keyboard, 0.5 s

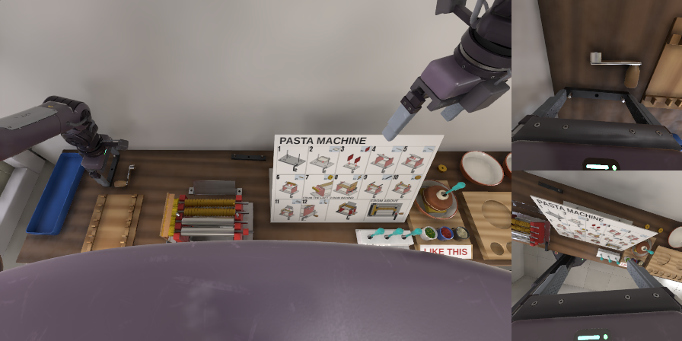R 277 330 258, 0 100 0, 94 0 34, 110. L -496 742 388, -14 99 0, 0 0 -100, 110. Base. Head 0 63. Camera 767, 0 89 45, 100 0 0

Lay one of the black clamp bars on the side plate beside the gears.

L> a1 x48
